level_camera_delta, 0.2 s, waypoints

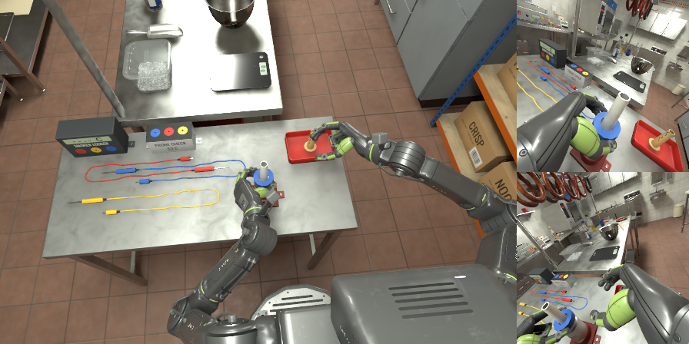R 148 761 447, -82 56 -7, -9 -1 100, 47, tips 15 16 124, 24 77 125, 6 77 125, -10 40 66, -21 39 60. L 1 851 394, 46 59 67, 83 0 -56, 50, tips 16 -14 125, 24 -78 125, 7 -78 125, -9 -40 58, -21 -40 53. Base. Camera 995, -1 90 44, 100 1 0

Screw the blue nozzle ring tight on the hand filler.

R499501501500500500501t500500500i500501500m500500500r500500500l500500500 L498503502500542500485t503456486i498522495m499521493r500500500l500500500 B500500500
